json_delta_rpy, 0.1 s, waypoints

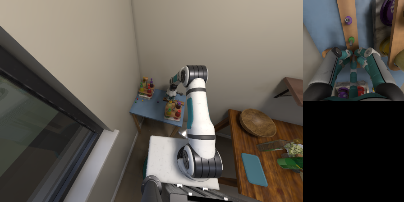R 657 61 54, 0 0 -100, -31 95 0, 20, tips 0 -18 146, 17 -6 147, 10 14 147, -10 15 147, -17 -6 147. Base. Camera 14 195 945, 55 6 -83, 10 -99 0

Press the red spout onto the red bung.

{"arm": {"position": {"x": 0.2, "y": -0.2, "z": -9.1}, "rotation": {"roll": 0.0, "pitch": 0.3, "yaw": -0.1}, "grip": 0.07, "thumb": {"thumb_x": 0.0, "thumb_y": 4.0, "thumb_z": 0.0}, "index": {"index_x": -5.0, "index_y": 2.0, "index_z": 0.0}, "middle": {"middle_x": -3.0, "middle_y": -5.0, "middle_z": 0.0}, "ring": {"ring_x": 3.0, "ring_y": -5.0, "ring_z": 0.0}, "little": {"little_x": 5.0, "little_y": 2.0, "little_z": 0.0}}, "base": {"forward": -0.1, "left": -0.7, "turn_left": 0.0}}
